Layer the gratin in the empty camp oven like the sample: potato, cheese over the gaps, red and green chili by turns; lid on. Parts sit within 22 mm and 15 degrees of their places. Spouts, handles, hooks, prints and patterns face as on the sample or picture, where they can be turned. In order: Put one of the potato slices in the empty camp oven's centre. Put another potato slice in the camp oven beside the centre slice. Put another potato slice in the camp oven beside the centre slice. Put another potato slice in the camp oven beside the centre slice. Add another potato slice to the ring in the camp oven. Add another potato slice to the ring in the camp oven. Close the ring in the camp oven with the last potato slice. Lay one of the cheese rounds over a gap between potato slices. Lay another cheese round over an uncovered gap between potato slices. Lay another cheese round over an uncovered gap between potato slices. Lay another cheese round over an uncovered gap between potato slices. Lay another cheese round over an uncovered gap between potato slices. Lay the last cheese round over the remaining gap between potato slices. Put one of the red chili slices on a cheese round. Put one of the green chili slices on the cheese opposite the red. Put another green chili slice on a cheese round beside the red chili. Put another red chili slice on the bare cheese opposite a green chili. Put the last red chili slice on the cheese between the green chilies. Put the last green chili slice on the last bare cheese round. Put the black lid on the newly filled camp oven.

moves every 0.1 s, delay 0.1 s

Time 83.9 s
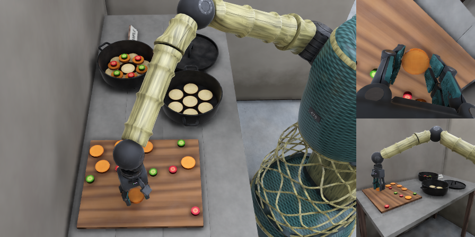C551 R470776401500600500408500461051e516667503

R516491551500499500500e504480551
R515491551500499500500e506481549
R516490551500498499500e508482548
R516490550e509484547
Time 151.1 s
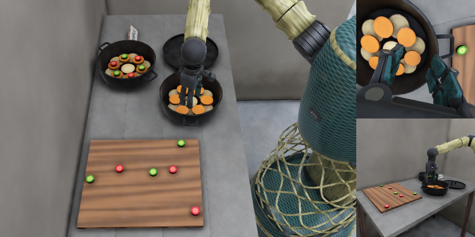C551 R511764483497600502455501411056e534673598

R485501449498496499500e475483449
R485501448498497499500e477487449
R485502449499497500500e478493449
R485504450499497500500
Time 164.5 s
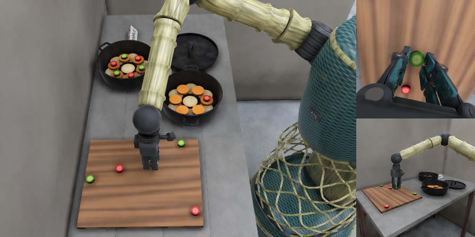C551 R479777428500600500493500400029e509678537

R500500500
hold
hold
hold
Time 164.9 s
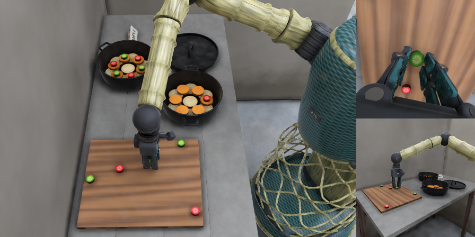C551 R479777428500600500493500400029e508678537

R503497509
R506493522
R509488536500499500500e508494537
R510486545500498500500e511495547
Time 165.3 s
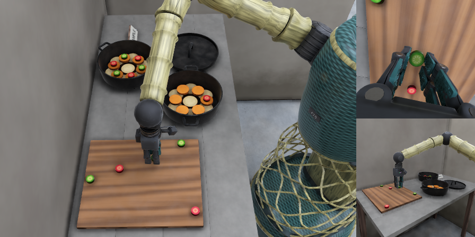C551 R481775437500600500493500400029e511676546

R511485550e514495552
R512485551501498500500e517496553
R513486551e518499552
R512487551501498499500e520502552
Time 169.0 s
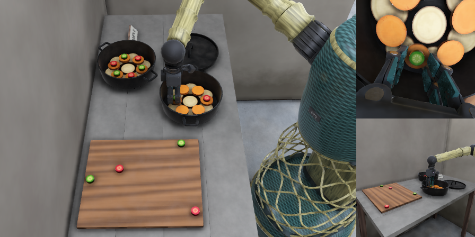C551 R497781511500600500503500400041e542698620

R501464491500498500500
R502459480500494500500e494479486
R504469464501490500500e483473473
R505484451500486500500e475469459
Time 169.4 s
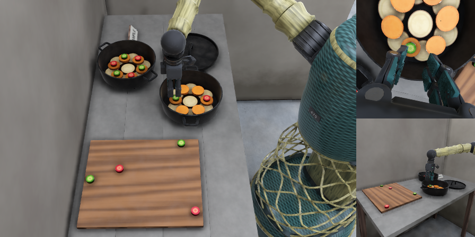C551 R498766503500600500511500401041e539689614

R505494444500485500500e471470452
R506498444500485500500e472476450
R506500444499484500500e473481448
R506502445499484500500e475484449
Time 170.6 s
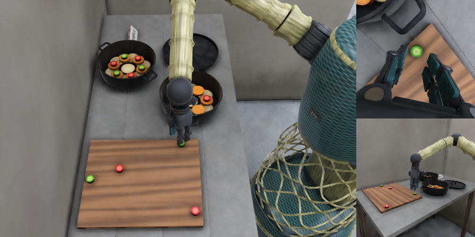C551 R504778457500600500552500415041e515678568

R500507500
hold
hold
hold
R500506500500500500507
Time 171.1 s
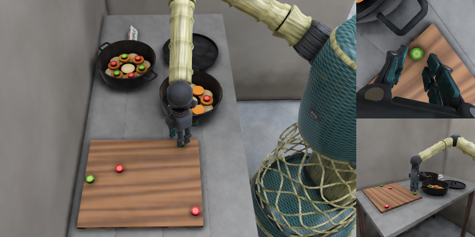C551 R504780457500600500552500415041e515678568

R501512500
R501515500
R500514500
R500511499e496508497
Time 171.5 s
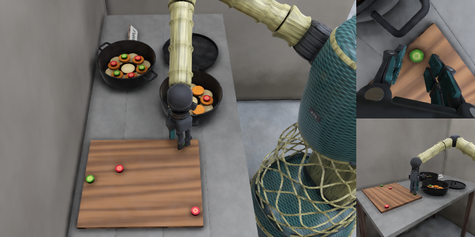C551 R504785457500600500552500415048e514680567

R500508499
hold
R501501500
hold
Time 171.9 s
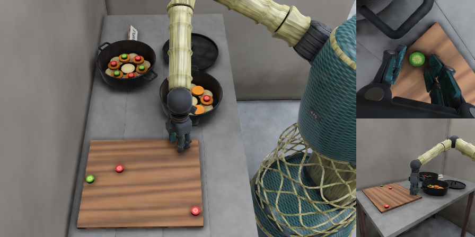C551 R504788457500600500552500415048e513682566

hold
R500500500500500500481
hold
hold
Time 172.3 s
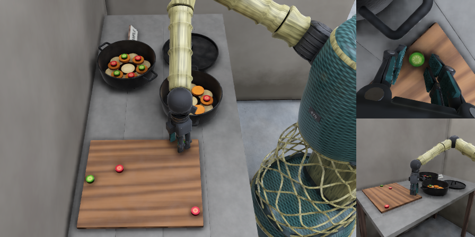C551 R504788457500600500552500415029e513682567

hold
R500498500
R500489500
R500479500
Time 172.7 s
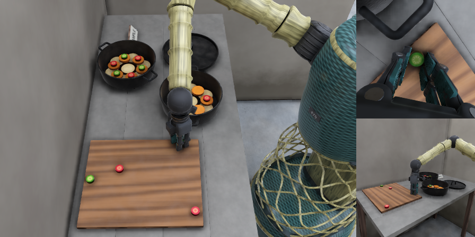C551 R503787457500600500552500415029e514681567

R501474499
R501475499e506491505
R500484500e503497502
hold
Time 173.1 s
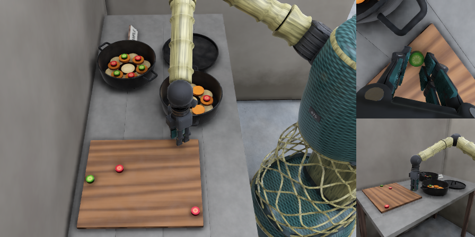C551 R504777457500600500552500415029e516677569

hold
hold
hold
R501489500
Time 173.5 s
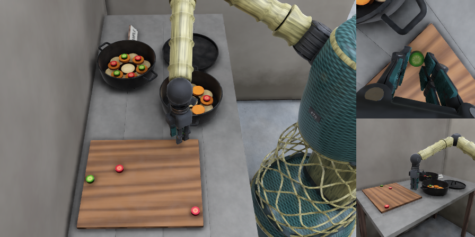C551 R504777457500600500552500415029e516677569

R502478503
R508471516e513492522
R514471530500501500500e519496537
R519481542500502500500e522503546
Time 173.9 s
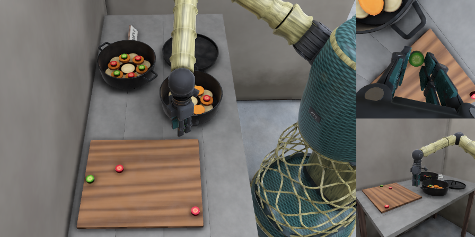C551 R507766464499600499552500414029e521674578

R521492546e523509549
R521499543501502499500e522513545
R519500540e521516541
R516501535
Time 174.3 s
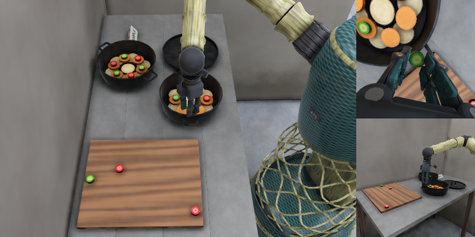C551 R515764482500600500549500413029e531679599

R514502531501501500500
R512504525
R510506519501501499500
R507507513
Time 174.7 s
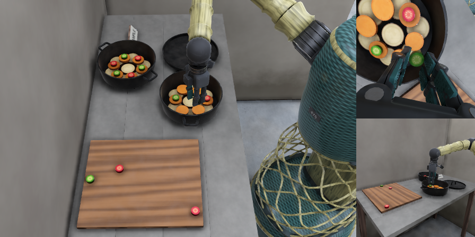C551 R520766494500600500548500412029e538686611

R505508508500501500500
R502505503
hold
R500500499
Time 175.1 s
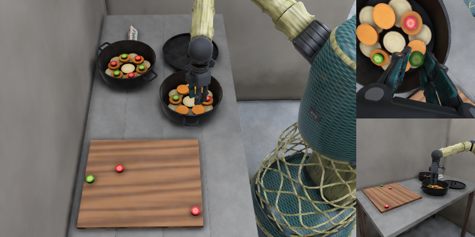C551 R521768496500600500548500412029e539688613

hold
R500502500
R500511500
R500521499e494508497
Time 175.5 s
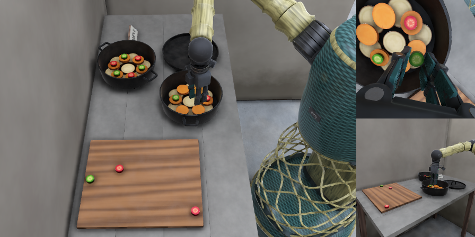C551 R521770496500600500548500412029e539688613

R501527500e493510496
R500527500e493509495
R501520500
R501513500
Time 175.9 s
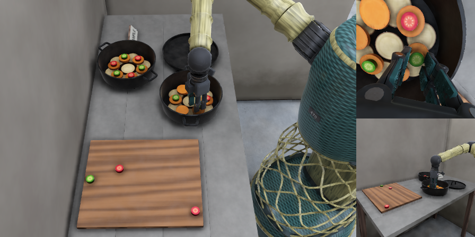C551 R521782496500600500548500412029e536692611

R501506500500500500500
hold
R500500499
hold
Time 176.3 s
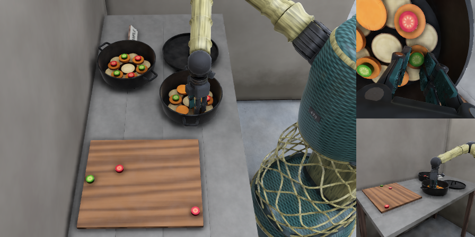C551 R521783496500600500548500412029e535692611

hold
R500499500500500500512
hold
hold
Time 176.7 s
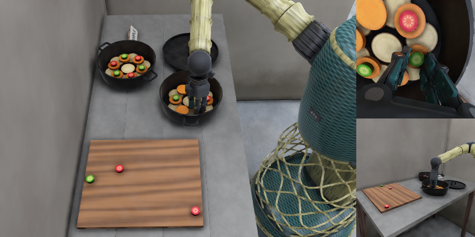C551 R521783496500600500548500412041e535692611

hold
R501498499
R501489500
R499477499
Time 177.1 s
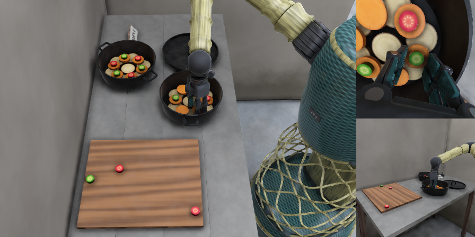C551 R521781496500600500548500412041e536692612

R493464493
R485460485e497481488
R474470475501499500500e487479475
R464485467e479478463
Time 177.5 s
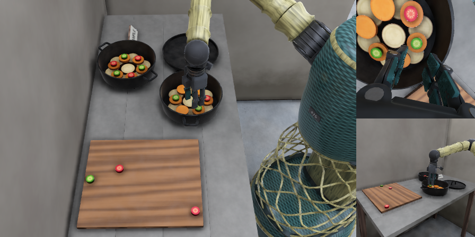C551 R515766490500600500548500412041e535684606

R459495462500499500500e475482456
R459499462e476486456
R459502462e476491455
R459504462500499501500e477495456
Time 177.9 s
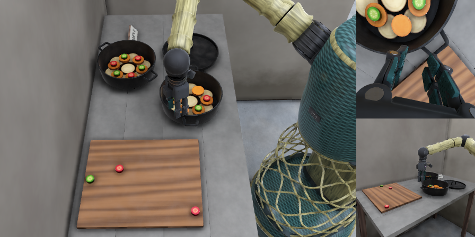C551 R495765472501600501549500413041e524677587

R458508462e478497455
R458511462499499501500e479502456
R460512463e480506457
R460514464500499501500e481508456
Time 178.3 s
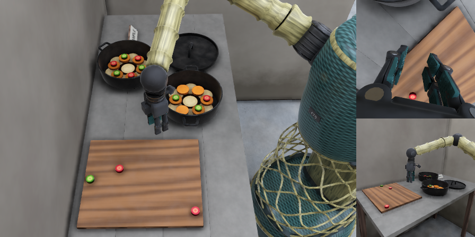C551 R480769457501600501550500414041e515678567

R460515464500499501500e482510456
R461515465e484512458
R464514468499499501500e486513460
R467513470e488514463
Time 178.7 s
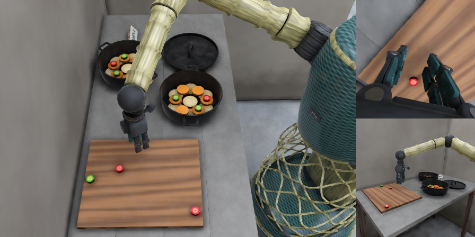C551 R463774442501600501551500414041e508683548

R471511474e491513468
R475510477e493511471
R480508482e494510476
R483507485500499501500e496509481
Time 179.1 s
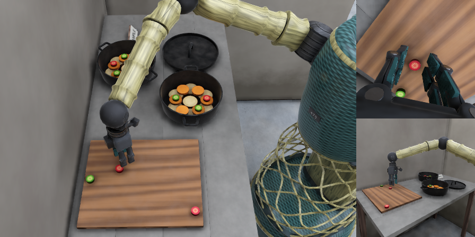C551 R452778432501600500552500414041e505688535

R486506489e497508485
R490504492e498506489
R495502495
hold
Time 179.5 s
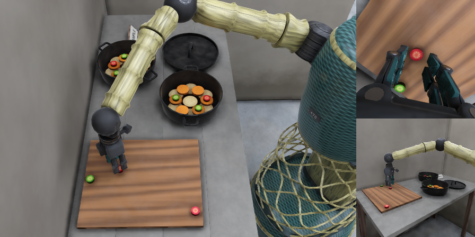C551 R448780428501600500553500415041e504690529

hold
hold
R500506501500500500507
R500512501
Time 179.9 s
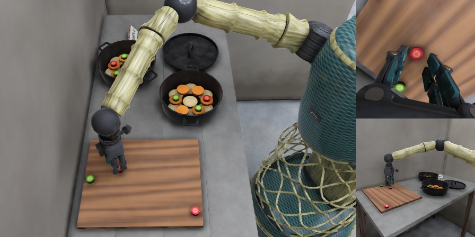C551 R448782428500600500553500415047e504691529

R500514500
R500513500
R501511500500500501500
R501508500
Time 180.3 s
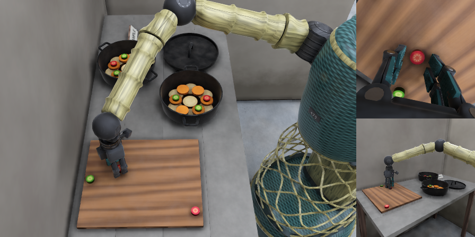C551 R448787428500600500553500415048e503693529

R501504500
hold
hold
hold
R500499499500500500480
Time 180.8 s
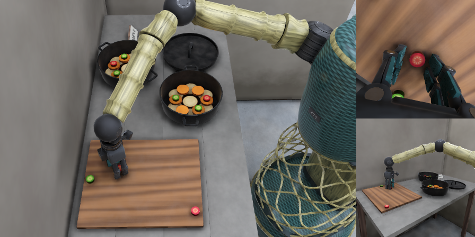C551 R448788428500600500553500415048e503693529

hold
hold
hold
R501494500e500500503
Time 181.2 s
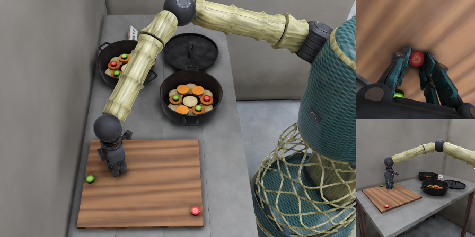C551 R448788428500600500553500415028e503693528

R501483501e501495505
R502475503e503489507
R504473505e504487509
R505481505
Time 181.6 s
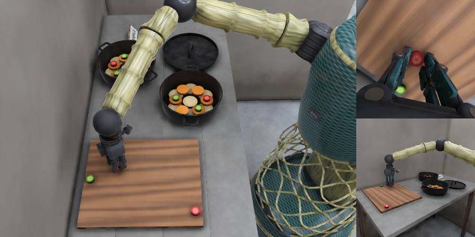C551 R449778430499600500552500415028e504689532

R503491502
R501499500
hold
hold
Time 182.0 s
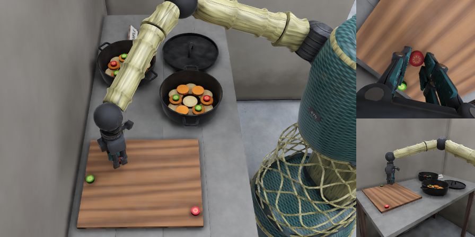C551 R449777430500600500553500415028e504688532

hold
R506497509
R513494520
R519490533
R525489540e510490546
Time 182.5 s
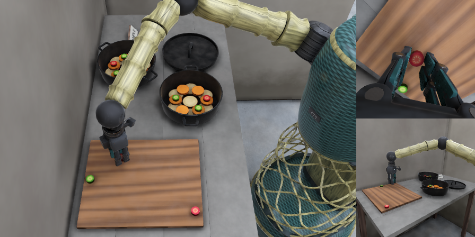C551 R453775436499600500553501415028e506684542

R528488544500499499500e513492553
R528488546500499499500e516492554
R528488546e517493550
R528488545e519495550
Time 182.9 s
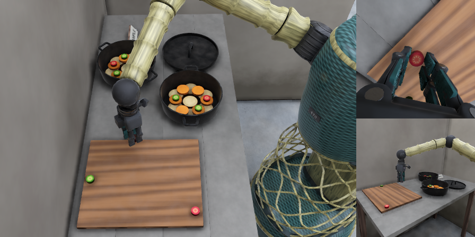C551 R466770458499600500553500415028e513681565

R528488545500499499500e521498550
R529489546e523501551
R529491547501499499500e524505550
R528492546e525508550
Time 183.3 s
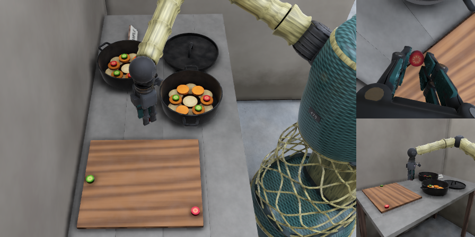C551 R477766476499600499554500416028e523681587

R529495546501499499500e527512550
R529497547e529516549
R528499546e530521548
R527499544e530525545
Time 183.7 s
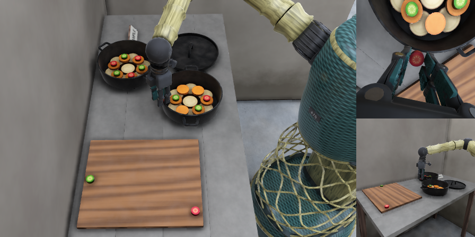C551 R489764496499600499555500417028e535688609

R526500541501499499500
R523500538
R520501533
R518502529
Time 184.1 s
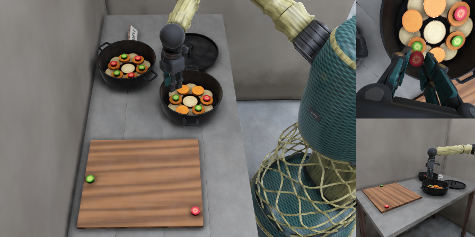C551 R499764514500600499556500417028e548701626

R514503523
R512505518
R508507513
R505507508500499500500
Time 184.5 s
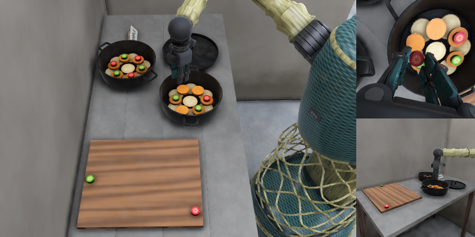C551 R505767524500600500556500417028e555710633

R502504503
hold
hold
hold
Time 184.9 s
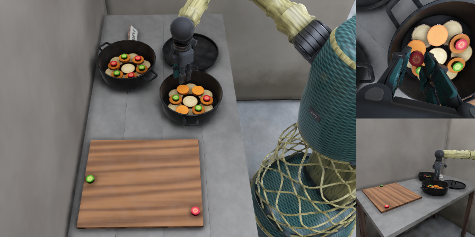C551 R505768524500600499557500418028e556712634

R500511500
R500523499
R500528499
R501527500501500500500
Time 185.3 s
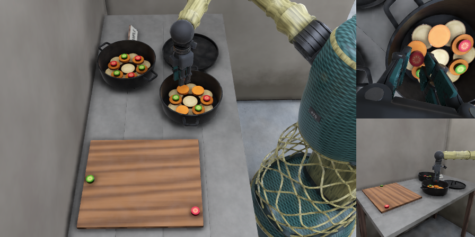C551 R505776524500600500557500418028e555713634

R501520500
R501514499
R500507499
hold
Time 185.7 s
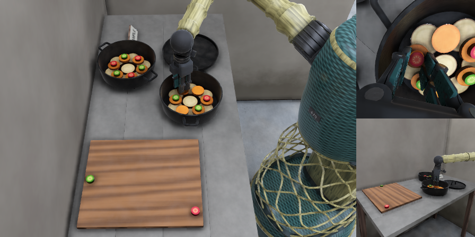C551 R505783524500600500557500418028e554713633

hold
hold
R501499499500500500512
hold
